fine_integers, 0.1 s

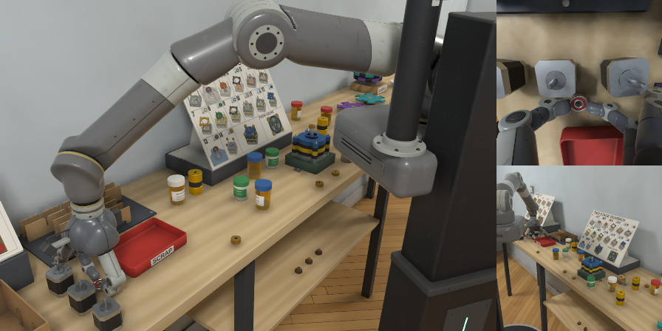R 131 695 12, 0 0 -100, 87 49 0, 23, tips 0 -25 159, 30 119 162, 0 21 161, -30 125 157. Base. Camera -662 644 647, 85 -29 -44, -32 -95 1
13066,69519,1151,-15926,-27068,-41,2306,0,-2488,15862,3034,11880,16210,0,2148,16055,-3034,12453,15694,0,0,0

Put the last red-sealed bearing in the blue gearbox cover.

13064,69513,1094,-15930,-27050,-60,806,0,-2388,15662,3034,12080,16010,0,1648,15755,-3034,11753,16294,-1,2,2
